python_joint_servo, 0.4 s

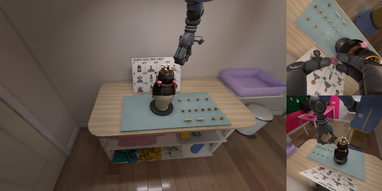R joints 127 17 -125 83 -73 43 4, 846 -91 333, -8 3 -100, -83 55 8, 11, tips 0 -19 159, 15 14 160, -15 14 160. Torso joints 584. Base. Camera 140 13 657, 73 15 -66, 20 -98 0
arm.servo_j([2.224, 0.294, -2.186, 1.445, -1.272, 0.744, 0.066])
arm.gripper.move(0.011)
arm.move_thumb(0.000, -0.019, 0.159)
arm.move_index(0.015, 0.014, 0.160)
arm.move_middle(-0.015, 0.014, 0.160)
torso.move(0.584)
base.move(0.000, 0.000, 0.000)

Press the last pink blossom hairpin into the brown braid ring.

arm.servo_j([2.248, 0.211, -2.115, 1.449, -1.259, 0.791, 0.402])
arm.gripper.move(0.000)
arm.move_thumb(0.000, -0.014, 0.156)
arm.move_index(0.015, 0.011, 0.158)
arm.move_middle(-0.015, 0.011, 0.158)
